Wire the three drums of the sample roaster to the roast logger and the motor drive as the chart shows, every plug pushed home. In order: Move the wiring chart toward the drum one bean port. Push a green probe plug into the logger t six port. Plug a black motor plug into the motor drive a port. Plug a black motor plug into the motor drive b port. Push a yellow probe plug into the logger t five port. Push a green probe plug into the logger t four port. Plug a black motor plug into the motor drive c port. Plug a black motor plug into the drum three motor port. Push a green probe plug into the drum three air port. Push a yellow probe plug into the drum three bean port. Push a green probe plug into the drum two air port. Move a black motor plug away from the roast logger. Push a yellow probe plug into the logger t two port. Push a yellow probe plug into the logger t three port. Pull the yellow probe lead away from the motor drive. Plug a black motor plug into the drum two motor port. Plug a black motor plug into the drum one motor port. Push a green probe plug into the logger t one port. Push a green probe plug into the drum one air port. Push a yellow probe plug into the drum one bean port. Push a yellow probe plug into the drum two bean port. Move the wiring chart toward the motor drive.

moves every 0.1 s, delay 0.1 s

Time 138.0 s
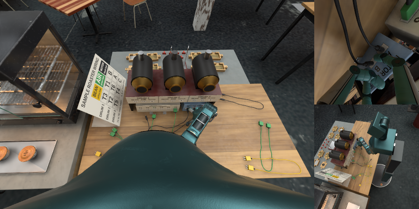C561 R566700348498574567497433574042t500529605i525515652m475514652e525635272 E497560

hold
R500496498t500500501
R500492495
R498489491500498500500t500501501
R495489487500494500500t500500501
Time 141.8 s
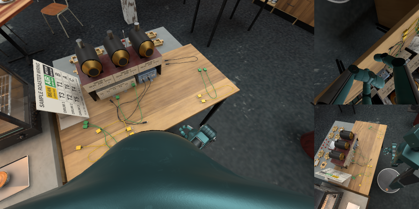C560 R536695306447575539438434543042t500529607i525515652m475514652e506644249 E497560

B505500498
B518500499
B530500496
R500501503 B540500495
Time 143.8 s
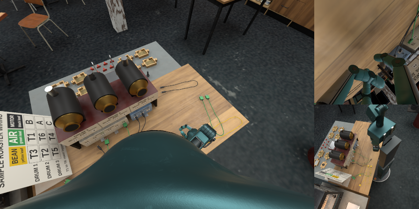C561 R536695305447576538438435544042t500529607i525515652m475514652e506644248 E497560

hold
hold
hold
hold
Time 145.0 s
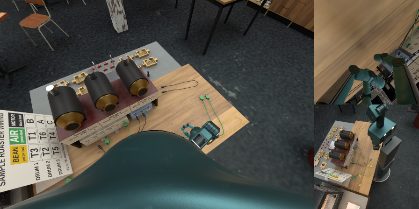C561 R544696307443578526429438532042t500529607i525515652m475514652e513643253 E497560

R535501509498476495500
R539500510499473494500
R540501510499472493500
R540501510500472493500
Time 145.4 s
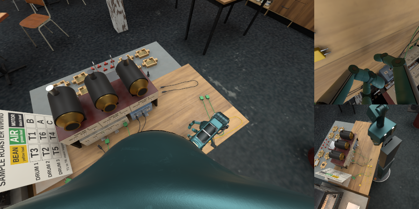C561 R559696310444582505418443506042t500529607i525515652m475514652e527637265 E497560

R538500510500473493500
R535500508501476494500
R530500507501479495500
R525501506502482495500
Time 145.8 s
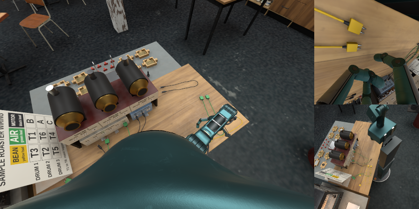C561 R574696313451586486417449476042t500529607i525515652m475514652e537629274 E497560

R520500505502485496500
R515500504501489497500
R511500503501493498500
R507501502501496498500
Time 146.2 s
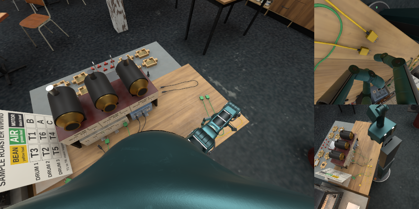C561 R581697315458588480421453461042t500529607i525515652m475514652e542625277 E497560

R504500501501497499500
hold
hold
hold
hold
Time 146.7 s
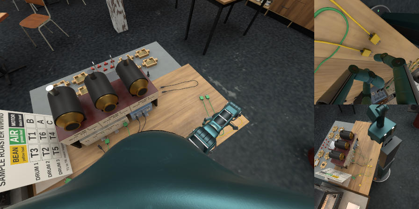C561 R582697315459589479421454458042t500529607i525515652m475514652e542624277 E497560

R501505499499499500500
R501511498499498501500
R501517498499498501500
R502520498500498501500
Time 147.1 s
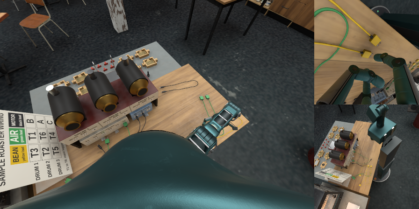C561 R582700314459588478423453457042t500529607i525515652m475514652e544622279 E497560

R501519499
R501514500500499500500
R500510500
R500506500
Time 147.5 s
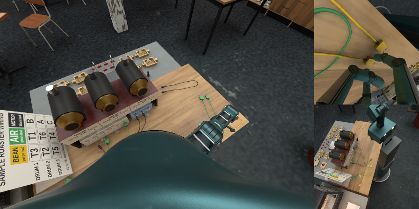C561 R582707314458588476424452456042t500529607i525515652m475514652e549616282 E497560

R500504500
hold
R500501500
hold
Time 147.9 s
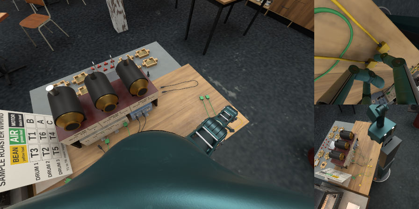C561 R583708314459588477424453456042t500529607i525515652m475514652e550615283 E497560

hold
hold
Ri492496502m508496502
Ri484491494m516491494
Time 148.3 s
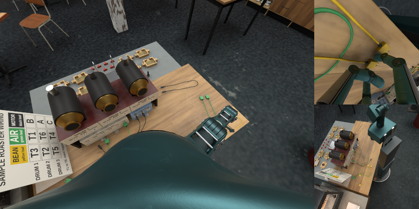C561 R583708314459588477424453456042t500529607i525515652m475514652e550615283 E497560

Ri483490493m517490493
Ri483490492m517490492
Ri484491491m516491491
hold
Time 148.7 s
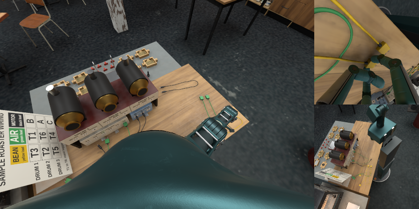C561 R583708314459588477424452456031t500529607i518510651m482510651e550615283 E497560

hold
hold
hold
R500499500
R500496500
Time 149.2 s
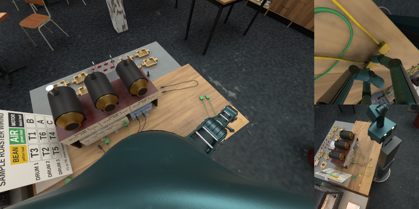C561 R582708314459588477424452456031t500529607i518510651m482510651e549615283 E497560

R499491501500503501500
R497485502499508502500
R495480503498514503500
R493476504498519504500
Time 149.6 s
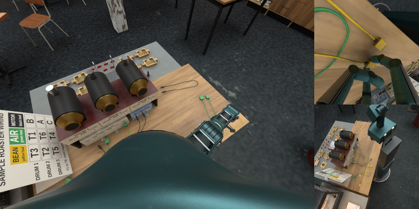C561 R581701315453586482420450468030t500529607i518510651m482510651e547619281 E497560

R493476504498520505500
R493479503499517505500
R495484502499513504500
R496489502499510503500
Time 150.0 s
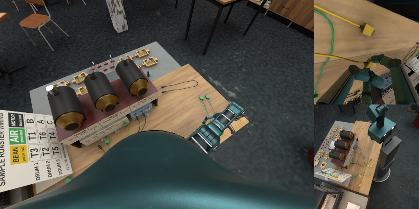C561 R578694316446584492418445486031t500529607i518510651m482510651e545622278 E497560

R498492502500506502500
R498495501500503501500
R499498500
R499500500499501501500
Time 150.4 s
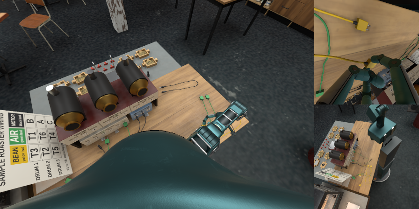C561 R578692317444583495418444492031t500529607i518510651m482510651e545622278 E497560

hold
R500500500500500500500
hold
hold
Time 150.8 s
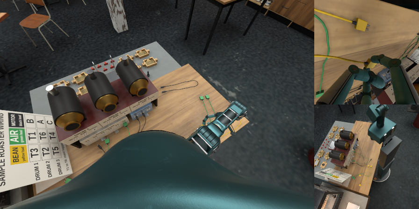C561 R578692317444582495418443492031t500529607i518510651m482510651e545622278 E497560

B499500501
B491500507
B477500519
B461499531
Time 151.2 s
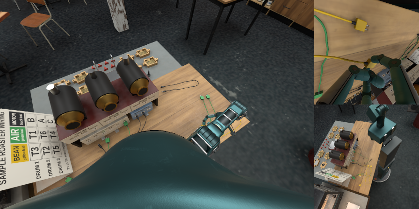C561 R577692316444582494418443493031t500529607i518510651m482510651e545622277 E497560

B450498541
R499497495 B446498544
B448498541
B457499533
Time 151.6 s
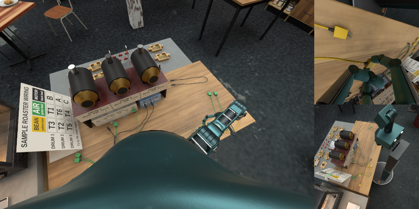C560 R578691318444583495418444492031t500529607i518510651m482510651e546622282 E497560

B472499522
hold
R501502504
hold
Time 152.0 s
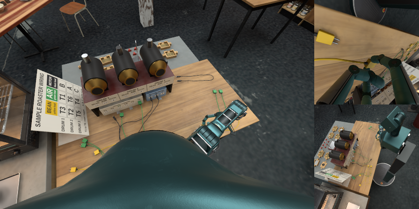C560 R577692317444582495418443492031t500529607i518510651m482510651e545622279 E497560

hold
hold
R499499497
R496499500500502500500
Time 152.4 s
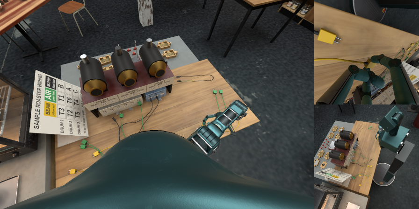C560 R577691317444582495418443492030t500529607i518510651m482510651e545622279 E497560

R490500503500503500500
R482502505500505500500
R473502506500508500500
R462501507500512499500
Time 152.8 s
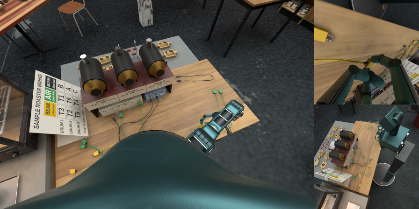C561 R571692318444583499417444498031t500529607i518510651m482510651e539627275 E497560

R452501509500516499500
R444502511500519500500
R438502513500520500500
R436502514500520500500
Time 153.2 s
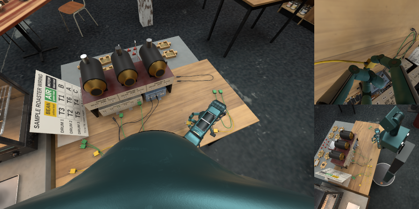C561 R545693325448584516419445523030t500529607i518510651m482510651e522637269 E497560

R435503513500521500500
R436503512500521501500
R435502512500521501500
R435501513499521501500
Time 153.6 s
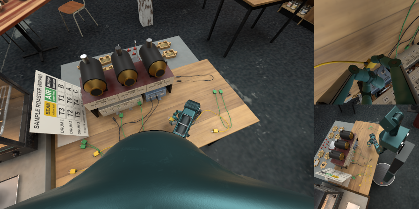C561 R518694330456584530430446546031t500529607i518510651m482510651e508642260 E497560

R435502513499521500500
R435502513500521500500
R435502513500521500500
R435502513499521501500
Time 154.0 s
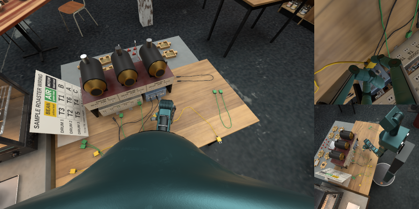C561 R491694335468585542446448566031t500529607i518510651m482510651e501643257 E497560

R437503514499520501500
R442505514498518500500
R450507514497515499500
R463508513496511499500
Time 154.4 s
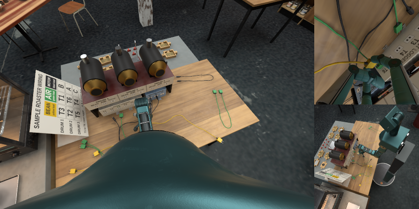C561 R469697341481587545463451579030t500529607i518510651m482510651e494641264 E497560

R477509511497507500500
R487506511498503501500
R493503510
R497500508
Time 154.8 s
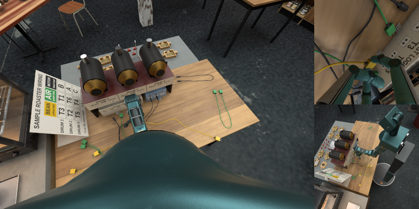C561 R463699345482588544467453582031t500529607i518510651m482510651e490638271 E497560

R499500505500500500500
hold
hold
hold
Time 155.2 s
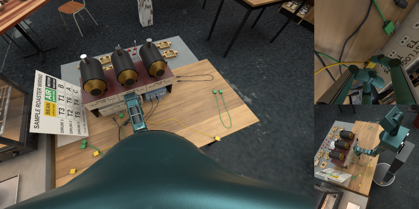C561 R463699346483588544467453582030t500529607i518510651m482510651e489638273 E497560

hold
R497500505501501500500
R495500510501502500500
R495499513
R495499512
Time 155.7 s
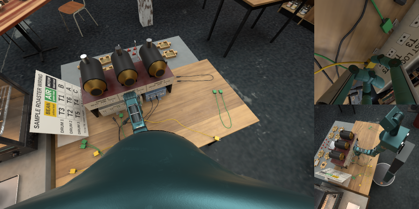C561 R462699349483588545468452582031t500529607i518510651m482510651e488636276 E497560

R497500509
R498500505
R499500504
R498499504
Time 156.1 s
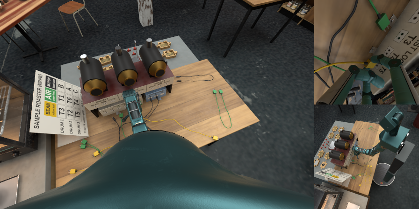C561 R461699352483588545468452582031t500529607i518510651m482510651e487635279 E497560

R498500504
R498500503
R498500504
R498499505
